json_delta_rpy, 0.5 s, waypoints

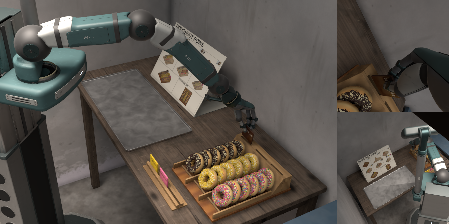R 722 307 906, 27 -25 -93, 62 79 -3, 0, tips 16 39 124, 21 55 125, 4 53 125. Base. Camera 836 -1047 1903, -25 78 -57, 95 31 1

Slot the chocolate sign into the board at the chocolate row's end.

{"arm": {"position": {"x": 0.0, "y": 0.0, "z": -6.0}, "rotation": {"roll": -0.1, "pitch": -0.2, "yaw": 0.1}, "thumb": {"thumb_x": 0.6, "thumb_y": 14.6, "thumb_z": -5.5}, "index": {"index_x": -1.2, "index_y": -8.6, "index_z": -3.6}, "middle": {"middle_x": 0.7, "middle_y": -4.9, "middle_z": -2.7}}}
